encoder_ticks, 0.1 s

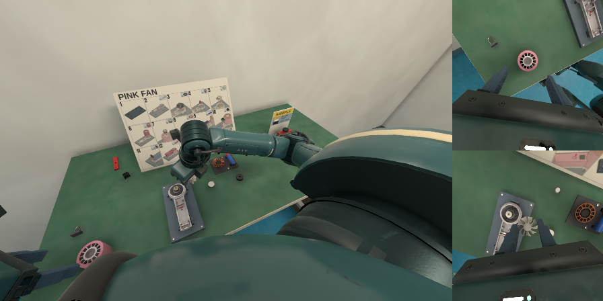R joints 46 38 -55 126 -130 101 48, 404 -122 85, 29 10 -95, 35 -94 1, 39. L joints 66 72 -71 138 -103 74 14, 345 202 121, 21 -26 -94, -78 -62 -1, 78. Torso joints 392. Base. Camera 96 -47 502, 58 -41 -71, -58 -82 0
2574,2475,1422,3481,564,3198,2594,39,2800,2870,1237,3624,878,2887,2209,78,392,0,0,2048

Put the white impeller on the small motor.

2622,2405,1364,3425,546,3194,2640,29,2800,2870,1237,3624,878,2886,2209,78,392,0,0,2048
